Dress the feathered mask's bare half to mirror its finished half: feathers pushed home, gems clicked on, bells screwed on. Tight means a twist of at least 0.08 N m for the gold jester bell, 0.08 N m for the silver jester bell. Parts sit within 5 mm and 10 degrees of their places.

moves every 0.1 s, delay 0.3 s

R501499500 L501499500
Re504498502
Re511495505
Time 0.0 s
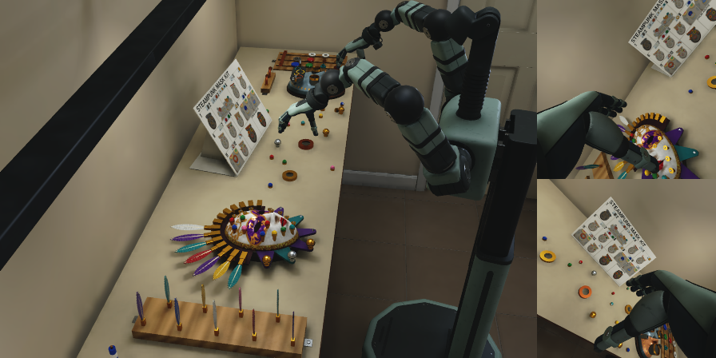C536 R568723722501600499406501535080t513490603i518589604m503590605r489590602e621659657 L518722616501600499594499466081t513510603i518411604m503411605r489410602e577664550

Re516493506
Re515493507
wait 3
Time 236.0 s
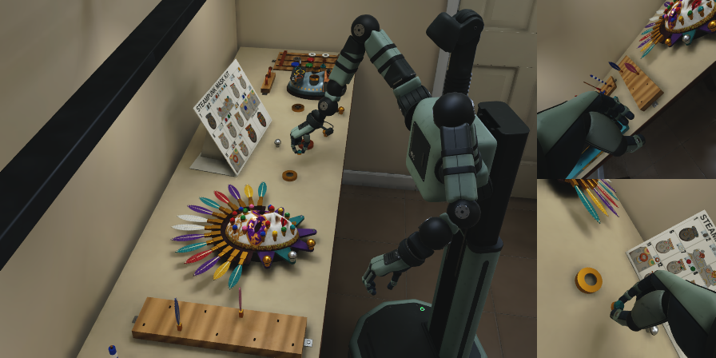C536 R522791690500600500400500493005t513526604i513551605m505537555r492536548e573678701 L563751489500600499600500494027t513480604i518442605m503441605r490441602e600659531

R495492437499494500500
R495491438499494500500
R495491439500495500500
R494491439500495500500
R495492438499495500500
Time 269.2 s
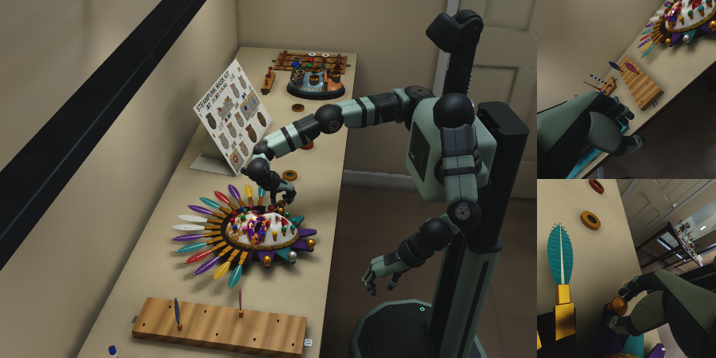C536 R506794622499600500583500556032t513517605i520561606m506562605r492534555e542724637 L563751488500600500600500494027t513480604i518442605m503441605r490441602e600659531

Rt500500499m500495500
Ri499498499m500495500
Rt500504499i499495498m500499499
R501500501499504500500t501511498i499493498m499498499r500500499
R501500501499524500500t501517496i499490497m499496497r500500497
R502499501499545500500t502519495i498489497m499493497
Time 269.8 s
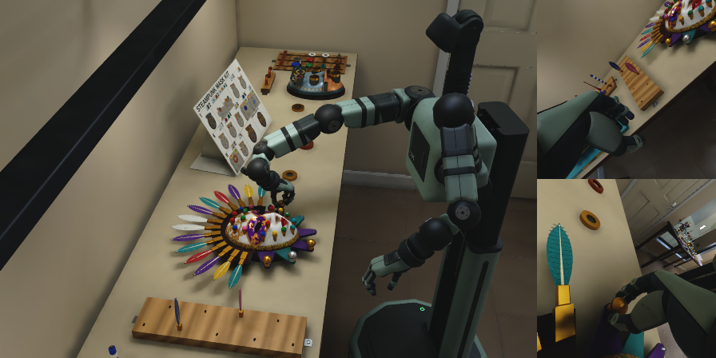C536 R506795622500600500583500556022t512520605i521554606m506555606r492534555e542724637 L563751489500600500600500494027t513480604i518442605m503441605r490441602e600659531

R502499501499556500500
R502499501499558500500r500500498
R503498501499557500500t503514496i498490497m500495498r500500498
R503498501499557500500t503513497i498491497m500496499r500500498
R502499500499557500500t504515496i498491497r500500498
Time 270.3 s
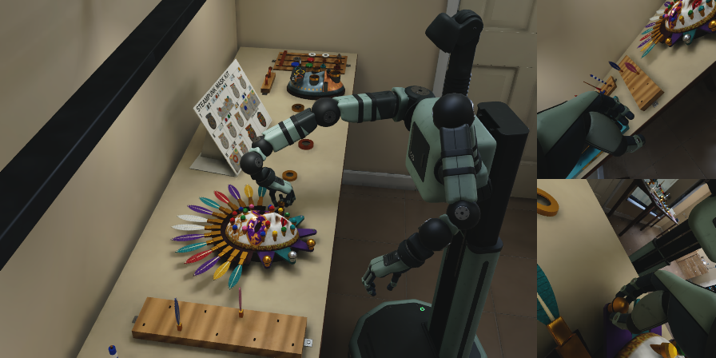C536 R505795622500600500600500503018t511523604i521553606m505554604r492534552e540721646 L563751488500600500600500494027t513480604i518442605m503441605r490441602e600659531

R502498500499557500500t504517495i498490497m500495498r500500498
R502498501499558500500t504518495r500501498
R501499501498558500500r500501498e514472529
R501498500499558500500m500494498
R502498500499557500500
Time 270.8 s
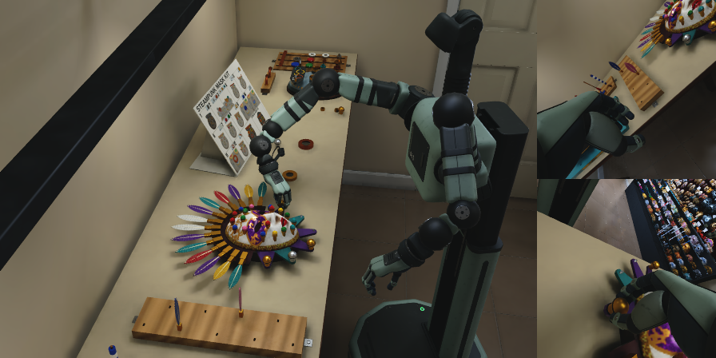C536 R506795621500600500552500414018t511522604i520553606m505554605r492534550e542704663 L563751489500600500600500494027t513480604i518442605m503441605r490441602e600659531

R501499500499557500500i498489496r500501499
R501499500499557500500
R501498500500554500500
R501498500500550500500
R501499500500549500500t505516495i498488496m500493497
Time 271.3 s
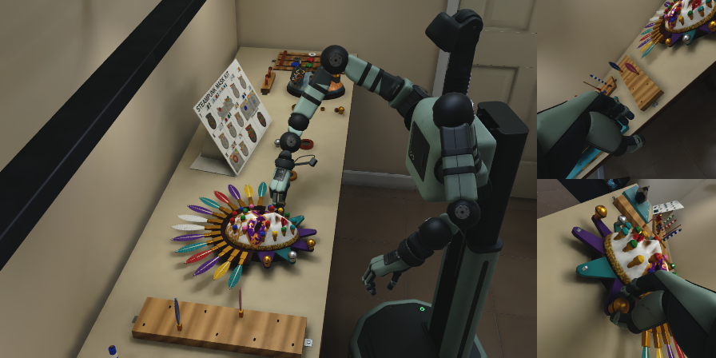C536 R506795622500600499450500413018t511523604i520553606m505554605r492535548e549691673 L563751489500600500600500494027t513480604i518442605m503441605r490441602e600659531

R501499500500548500500
R501499500500549500500
R501499500500553500500
R501499500500557500500
R501498500500559500500
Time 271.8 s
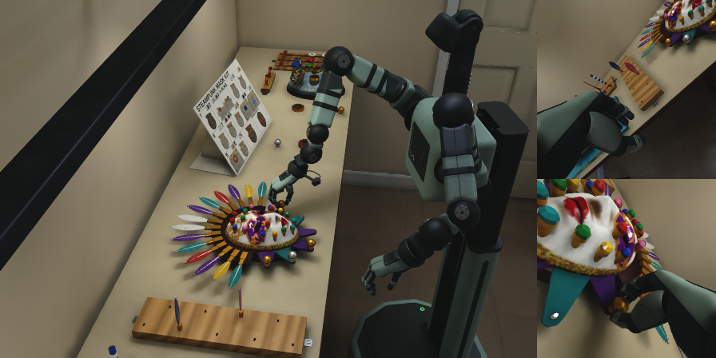C536 R506795622500600500401500489018t512524604i521554606m505554605r492536547e550687656 L563751489500600500600500494027t513480604i518442605m503441605r490441602e600659531

R501498500500559500500
R501499501500559500500
R501498500499551500500e501533470
R502498500499530500500
hold
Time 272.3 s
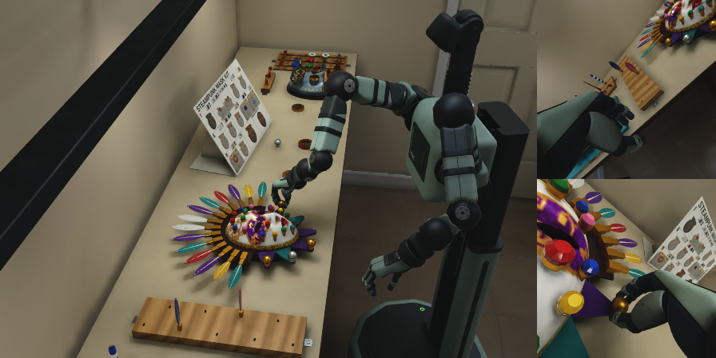C536 R506795622500600500439500579018t513523604i521553606m505554605r492536547e549697633 L563751488500600500600500494027t513480604i518442605m503441605r490441602e600659531

R501498500t502515496m500495498
Rt502512497i498490497m501497499
hold
Rt501508498i499494498m500498499
R501498501500499500500t500502500i500498500m499499500
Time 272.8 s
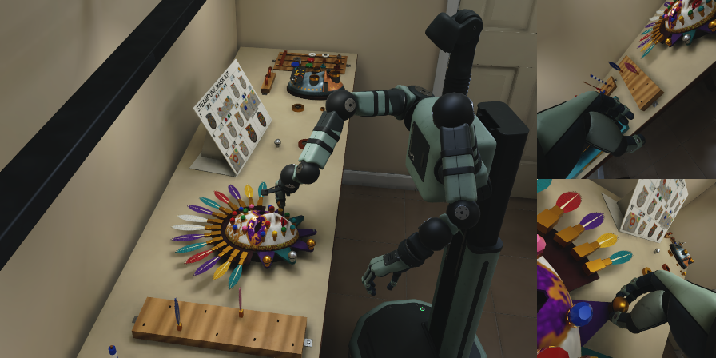C536 R506795622500600500483500599018t513523604i521553606m505554605r492536547e550706625 L563751489500600500600500494027t513480604i518442605m503441605r490441602e600659531

R501498501500498500500t500499500i500500499m499500500
Ri499500500
R501499501500492500500t500499500i499500500m500500499
R501499501500471500500i500501500m500501500
R501499501500452500500t500496499i500503499m500504499
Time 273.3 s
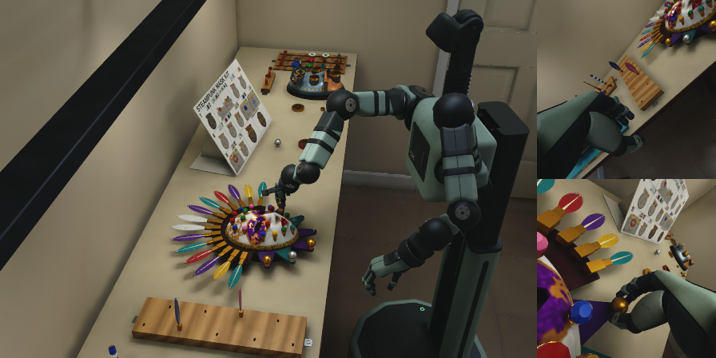C536 R506795622500600500481500598021t512521605i521555606m504555605r492536547e550706625 L563751488500600500600500494027t513480604i518442605m503441605r490441602e600659531

R502499501500444501500t500492499i500509499m501508499r500499503
R502499501500443501500t500493500m501510500r500498505
R501500501500442500500t500496501m501506501r500498506
R501500501500443500500m500501501r500499505
R501499501500447501500t501501500m500499500r500500504
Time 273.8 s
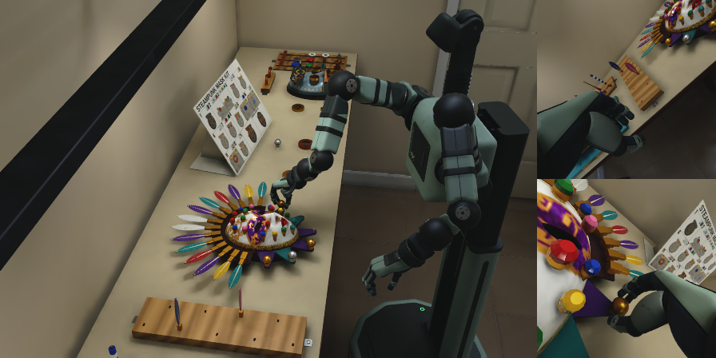C536 R506795622500600500422500562032t512516604i521561605m505561604r492535548e551694633 L563751489500600500600500494027t513480604i518442605m503441605r490441602e600659531

R501499501500451501500i499500500
R500499501500451500500
R500499501500450500500
R500499501500448501500
R500500501500445501500
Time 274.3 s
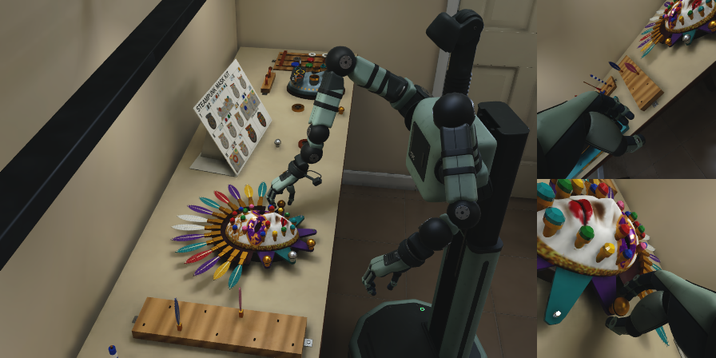C536 R506795621500600500405500470037t513515605i520565605m505564605r492534555e551685656 L563751489500600500600500494027t513480604i518442605m503441605r490441602e600659531

R500500501500442500500
R501500501501441500500
R502500500501441501500
R502499500500442501500
R502499501500442500500
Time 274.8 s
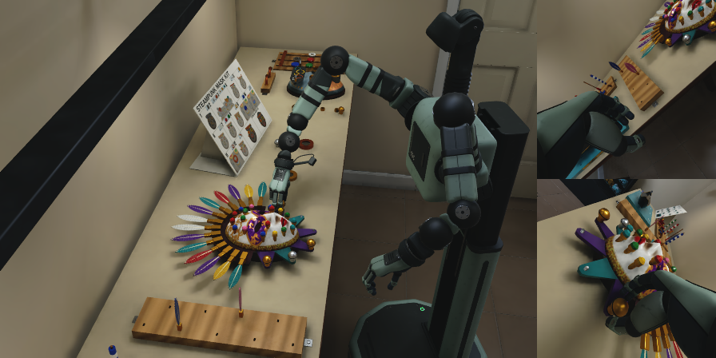C536 R506795621500600500474500404037t513515605i520565605m505564605r492534555e548691670 L563751489500600500600500494027t513480604i518442605m503441605r490441602e600659531

R502500501501442500500
R502500501501442500500
R502500501501442500500e493540472
R502499502502443501500
R502498502501443501500
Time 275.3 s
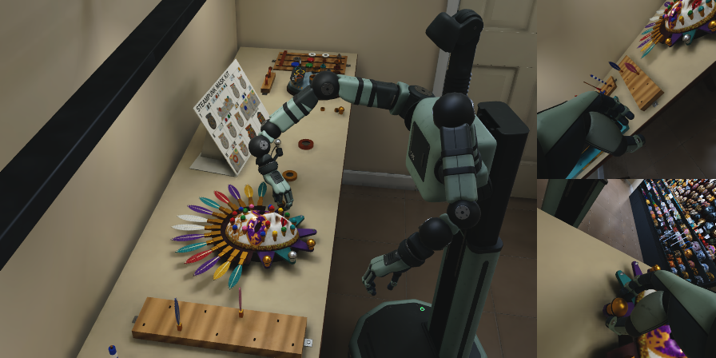C536 R506795621499600499573500431037t513515605i520565605m505564605r492534555e541708660 L563751489500600500600500494027t513480604i518442605m503441605r490441602e600659531

R502499502501443500500
R502499501501443500500
R501499501501455500500
R501499502501478500500
R502499502
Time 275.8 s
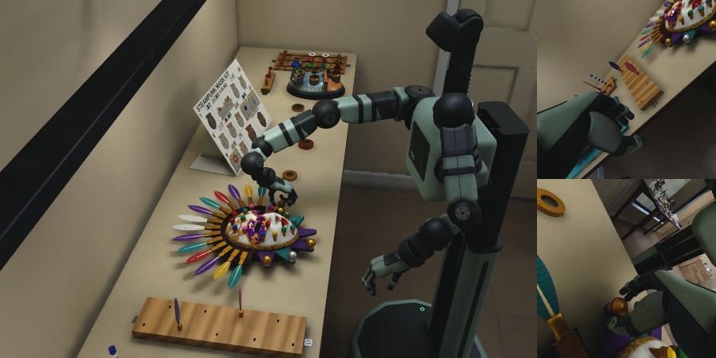C536 R506795622500600499595500530037t513515605i520565605m505564605r492534555e541724644 L563751488500600500600500494027t513480604i518442605m503441605r490441602e600659531

hold
hold
R501500502t500503500i500497500m500497500
R501500502500502501500t500505500i500495500m500495500
hold
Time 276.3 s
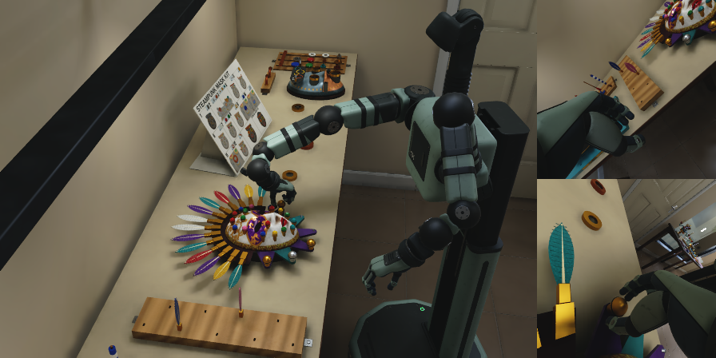C536 R506795622500600500582500557037t513515605i520565605m505564605r492534555e542726638 L563751489500600500600500494027t513480604i518442605m503441605r490441602e600659531

Rt500504500i500495500m500495500
Rt500504500i500495500m500495500
Rt500504500i500495500m500495500
Rt500505500i500495500m500495500
Rt500499500i500495500m500497500
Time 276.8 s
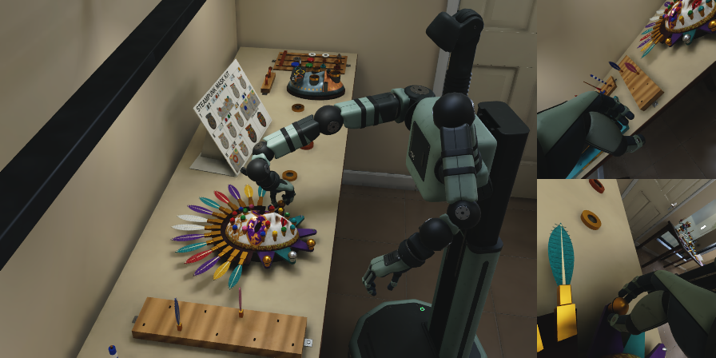C536 R505795622499600500583501556026t513520605i520559605m505558605r492534555e542726638 L563751488500600500600500494027t513480604i518442605m503441605r490441602e600659531

Rt500504499i500498499m500498499
R502499501500504500500t501514496i499494498m500494497r500500499
R502500501499524500500t502523493i499491497m500491496r500500497
R502500501499545500500t502525491i499489496m499489495
R502499502499556500500t502524491i499489496
R502498502499558500500i498489496m499489495r500500498
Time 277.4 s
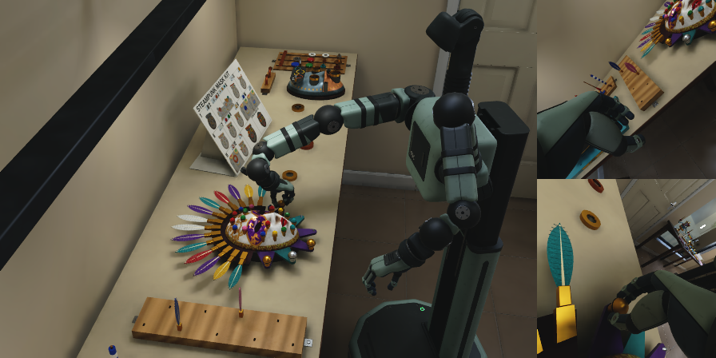C536 R505795622499600500584501554021t513521605i520554605m505555605r492534555e542726638 L563751489500600500600500494027t513480604i518442605m503441605r490441602e600659531

R503498501499558500500m500489496r500500498
R503498500499558500500r500500498
R502498500499557500500
R502498500498558500500r500500498
R502498500498558500500
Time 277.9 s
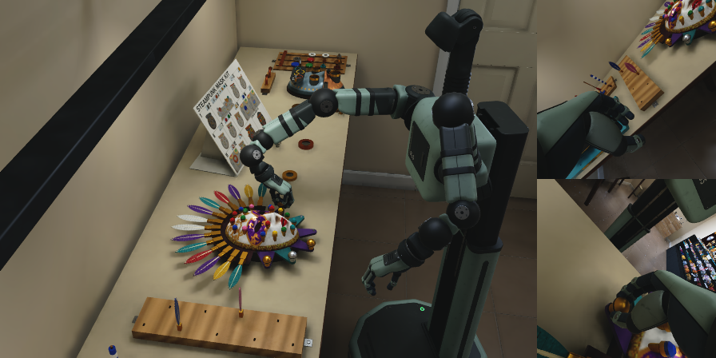C536 R505795622499600500592500462017t512524604i520553605m504554605r492534551e540716654 L563751489500600500600500494027t513480604i518442605m503441605r490441602e600659531

R501498500499558500500
R501498500499557500500t504523492r500501498
R501497500499557500500
R500498501499558500500
R500498501499558500500
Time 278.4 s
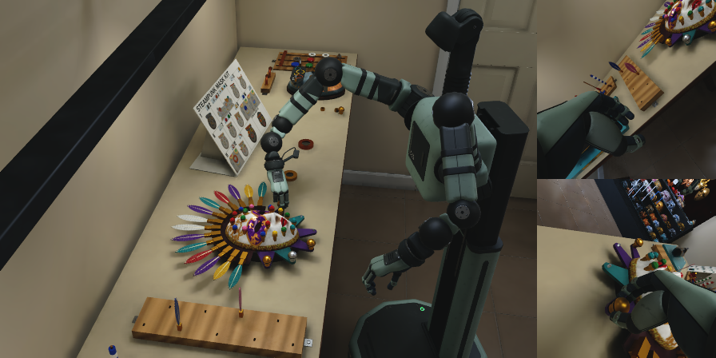C536 R506795622500600500511500401017t512524604i520553605m505554605r492534549e545697667 L563751489500600500600500494027t513480604i518442605m503441605r490441602e600659531

R501498501500555500500i498488496m500488495r500501499
R500498501500552500500
R500498500499550500500
R500498501499548500500
R500498501500550500500
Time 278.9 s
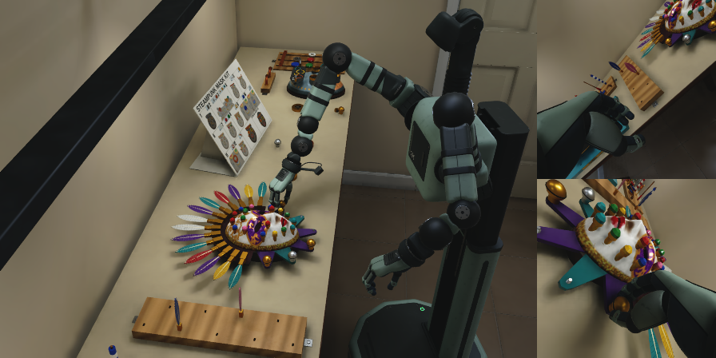C536 R506795622500600500419500441017t513525604i520555605m505555605r492535547e550687666 L563751489500600500600500494027t513480604i518442605m503441605r490441602e600659531

R500498501500554500500
R500498502500557500500
R500498502500559500500
R500498502500559500500
R500498503499558501500
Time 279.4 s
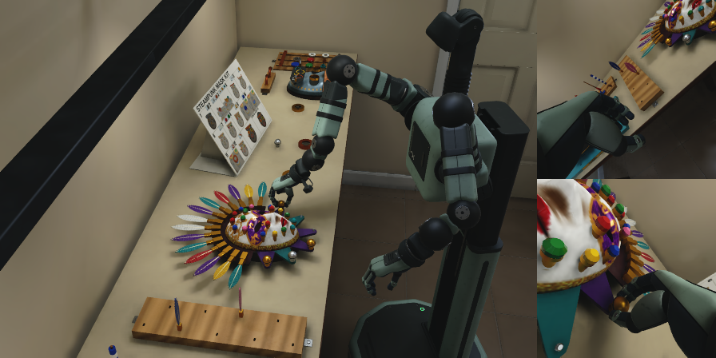C536 R506795622500600500404500529017t514524604i520554605m505554605r492536546e551688642 L563751488500600500600500494027t513480604i518442605m503441605r490441602e600659531

R501498502499550500500
R502498502500528500500
hold
hold
hold
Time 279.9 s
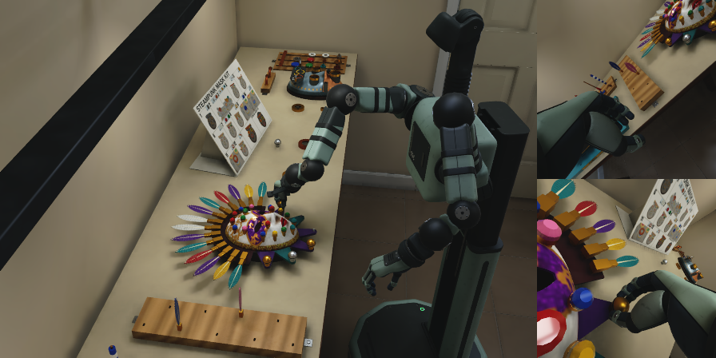C536 R505795622500600499475501597017t514524604i520554605m505554605r492536546e550704626 L563751488500600500600500494027t513480604i518442605m503441605r490441602e600659531

hold
R501498502t500514496i499493498m500493497
R500498501500498500500t500502500i500499500m500499500
Rt500499500i500501500m500501500
R501498501499495500500
R500499502500478500500t500500499i500501500m500501500
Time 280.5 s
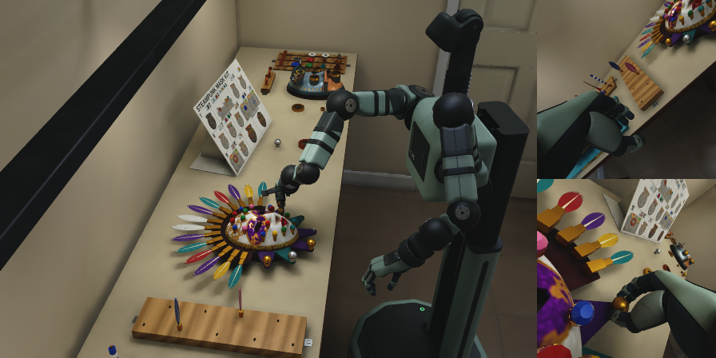C536 R506795622500600500482500598018t514524604i520554605m505554605r492536546e550706625 L563751488500600500600500494027t513480604i518442605m503441605r490441602e600659531

R500499502500458501500i500501500
R502499501500448501500t500497500i500504500m500504500
R503499501500446500500t499494500i500508500m500508500r500499504
R503499501500445500500t498492500r500498505
R502499501500446500500t498495500r500498507
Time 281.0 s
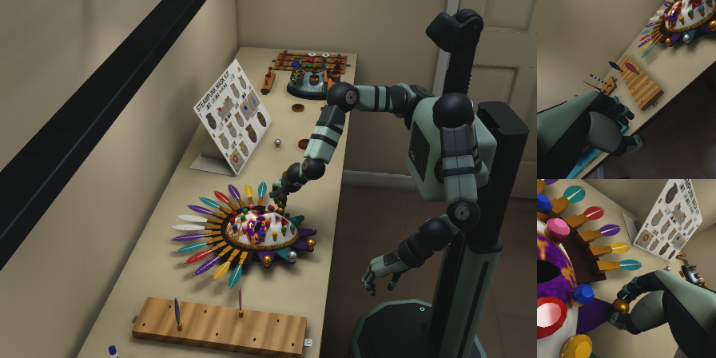C536 R505795622500600500451500587023t515520604i520556605m505556606r492536546e550699629 L563751488500600500600500494027t513480604i518442605m503441605r490441602e600659531

R501499501500448501500t499498500e499487546
R501500501500450501500t499501500r500500504
R501500501500451501500
R500498501500451501500
R501499501500449500500
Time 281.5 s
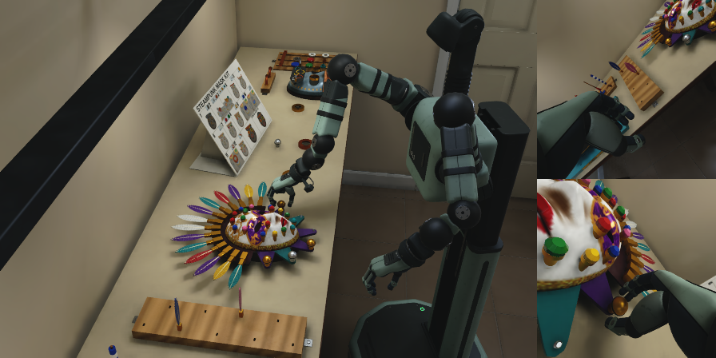C536 R506795622500600500400500507037t513513605i520564605m505564606r492534553e551686647 L563751489500600500600500494027t513480604i518442605m503441605r490441602e600659531

R501499501501446500500
R500500501501445501500
R500500501500445501500
R501500501500459500500
R502499501500481500500
